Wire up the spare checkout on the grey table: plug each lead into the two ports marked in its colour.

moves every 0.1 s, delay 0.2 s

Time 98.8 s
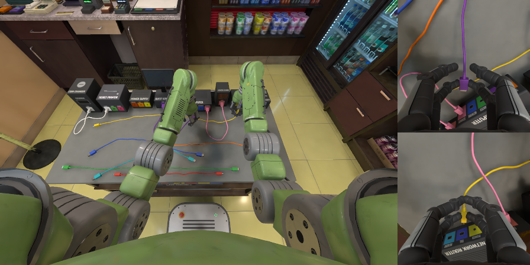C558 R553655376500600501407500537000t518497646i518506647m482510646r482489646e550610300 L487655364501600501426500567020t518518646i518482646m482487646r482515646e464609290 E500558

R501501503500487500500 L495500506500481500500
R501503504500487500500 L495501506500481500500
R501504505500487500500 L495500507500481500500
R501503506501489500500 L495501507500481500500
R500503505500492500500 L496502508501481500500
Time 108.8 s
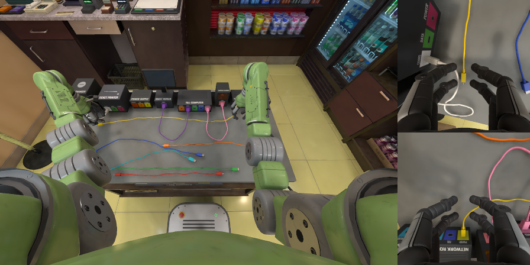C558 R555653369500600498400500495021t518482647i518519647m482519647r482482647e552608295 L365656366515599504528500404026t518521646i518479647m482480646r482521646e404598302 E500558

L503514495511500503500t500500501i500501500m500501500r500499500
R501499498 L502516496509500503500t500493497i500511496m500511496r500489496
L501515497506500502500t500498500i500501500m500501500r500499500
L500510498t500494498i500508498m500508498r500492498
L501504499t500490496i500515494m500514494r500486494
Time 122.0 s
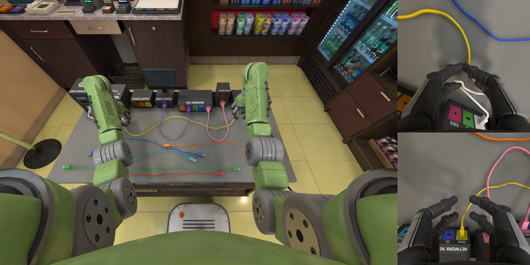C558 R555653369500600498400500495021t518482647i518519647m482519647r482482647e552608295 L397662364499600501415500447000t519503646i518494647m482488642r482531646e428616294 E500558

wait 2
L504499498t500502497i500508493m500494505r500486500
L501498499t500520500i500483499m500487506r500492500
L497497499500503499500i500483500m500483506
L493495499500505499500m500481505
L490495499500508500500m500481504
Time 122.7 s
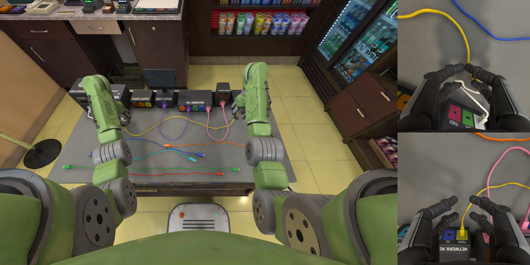C558 R555653369500600498400500495021t518482647i518519647m482519647r482482647e552608295 L396662364499600501415500447008t519514646i518490645m482488644r482523647e428616294 E500558

L488496499500511500500m500484503
L486497499500513500500m500487502
L485497499500514500500m500491501
L485497499500514500500m500496500
L486497499500513500500m500503499
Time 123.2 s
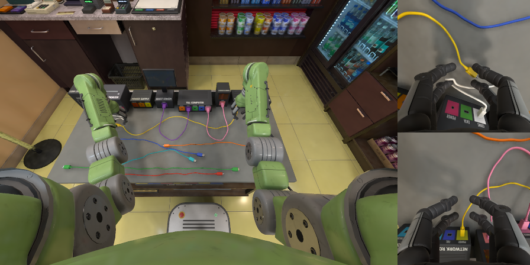C558 R555653369500600498400500495021t518482647i518519647m482519647r482482647e552608295 L390660364500600501408500462029t519523646i518478647m482469649r482523646e424613296 E500558

L489498499500510500500m500509498
L493499499500506501500m500509498
L497499499
L499498499500501500500m500503499
hold
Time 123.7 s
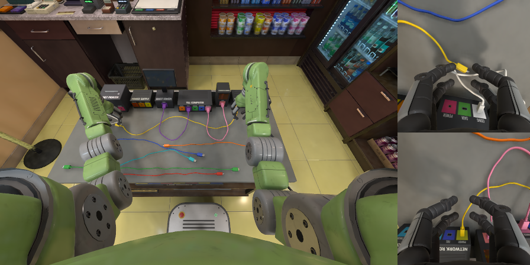C558 R555653369500600498400500495021t518482647i518519647m482519647r482482647e552608295 L384660365500600500402500479029t519523646i518478647m482475647r482523646e420610297 E500558

Lm500501500
hold
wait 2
L502495497500498500500t500496500i500504500m500505500r500496500
L503490496500496500500
L504489496500490500500t500498500i500505499m500505499r500496499
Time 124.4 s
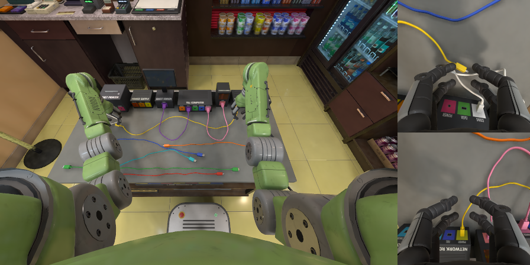C558 R555653369500600498400500495021t518482647i518519647m482519647r482482647e552608295 L383660365500600500402500479029t519523646i518477647m482477647r482523646e420610297 E500558

L505490496500485500500t500489496i500518493m500517493r500483494
L507494496500482500500t500498500i500505499m500505499r500496499
L507496497500481500500t500492497i500512496m500512496r500488496
L507497498499481500500t500505502i500491503m500492503r500508503
L507498498499481499500m500492503
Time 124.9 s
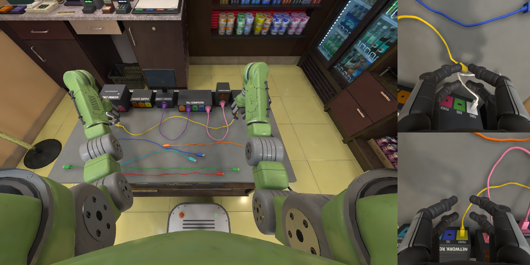C558 R555653369500600498400500495021t518482647i518519647m482519647r482482647e552608295 L385656363500600501408500460007t519514644i518491643m482490643r482511643e421610296 E500558

L506499499500481499500i500490503
L506499499500480500500t500502501
L506499498500481500500
L507499498500481499500
L506499499500481499500
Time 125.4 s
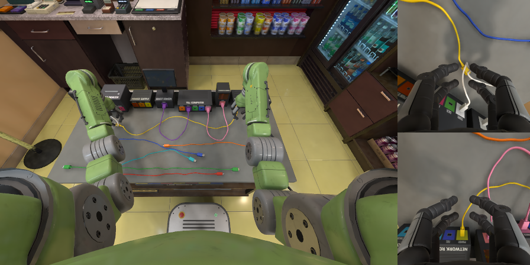C558 R555653369500600498400500495021t518482647i518519647m482519647r482482647e552608295 L388655363500600500428500431020t519518646i518482646m482482647r482518646e422612296 E500558

L506499500500481499500
L506499499500481499500
L505499499499482500500
L504499499499486500500
L503499499500491500500
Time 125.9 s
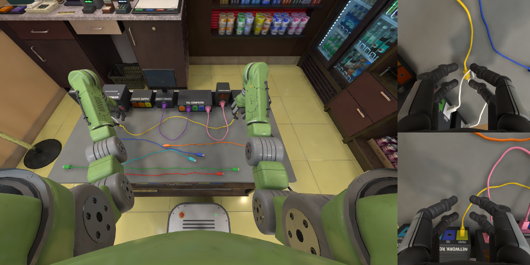C558 R555653369500600498400500495021t518482647i518519647m482519647r482482647e551608295 L391655363502600500455501410021t519519647i518482646m482482647r482518646e423613296 E500558

L501499499501495500500
hold
L501499499500499500500
hold
hold
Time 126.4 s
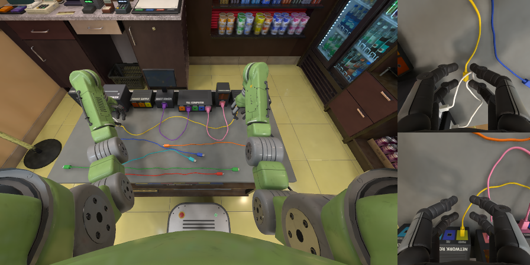C558 R555653369500600498400500495021t518482647i518519647m482519647r482482647e551608295 L392655363502600500470501405021t519519647i518482646m482482647r482518646e424614296 E500558

hold
hold
L502498496500503499500
L505497494500506499500
L508497491499509498500
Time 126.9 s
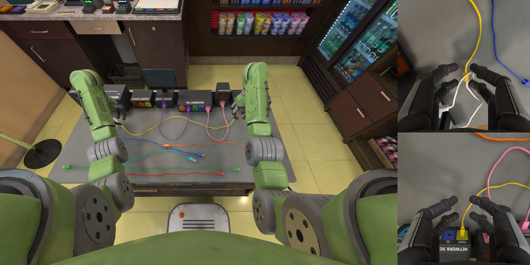C558 R555653369500600498400500495021t518482647i518519647m482519647r482482647e551608295 L393655363502600500470501405021t519519647i518482646m482482647r482518646e424614296 E500558

L511497489499513497500
L514497487498515497500
L514497487498516497500
L514498487498516497500
L513500487498517497500
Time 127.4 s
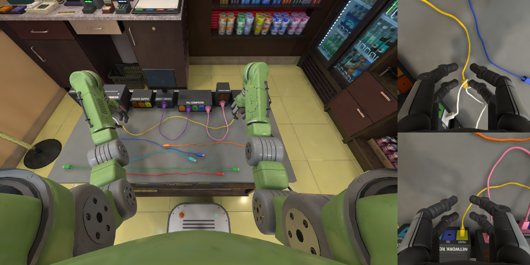C558 R555653369500600498400500495021t518482647i518519647m482519647r482482647e551608295 L398654358506600497451501413021t519519647i518482646m482482647r482518646e425614293 E500558

L513501488497516497500
L512501489497514497500
L509500491498511498500
L506500494499507499500
L503500496
